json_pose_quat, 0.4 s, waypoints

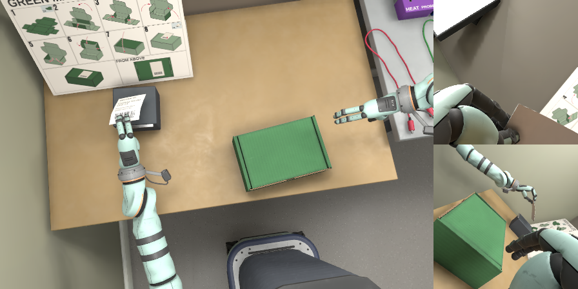R 543 -173 951, 2 26 -96, 6 96 26, 81, tips 13 -11 103, 18 89 104, 3 89 106. L 612 395 1000, 95 10 -31, -31 2 -95, 0, tips 13 -38 103, 17 -45 105, 3 -43 105. Base. Camera 358 208 1810, 20 -3 -98, -14 -99 0
{"right": {"position": [0.543, -0.173, 0.951], "rotation": [0.003, 0.032, 0.991, 0.133], "gripper": 0.081, "thumb": [0.013, -0.011, 0.103], "index": [0.018, 0.089, 0.104], "middle": [0.003, 0.089, 0.106]}, "left": {"position": [0.612, 0.395, 1.000], "rotation": [0.447, -0.587, 0.557, -0.381], "gripper": 0.000, "thumb": [0.013, -0.038, 0.103], "index": [0.017, -0.045, 0.105], "middle": [0.003, -0.043, 0.105]}, "base": [0.000, 0.000, 0.000]}

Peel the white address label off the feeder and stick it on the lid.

{"right": {"gripper": 0.080, "thumb": [0.013, -0.010, 0.103], "index": [0.018, 0.088, 0.104]}, "left": {"position": [0.595, 0.371, 1.003], "rotation": [0.426, -0.611, 0.571, -0.346], "gripper": 0.001, "thumb": [0.016, -0.061, 0.089], "index": [0.016, -0.026, 0.094], "middle": [0.004, -0.032, 0.099]}}
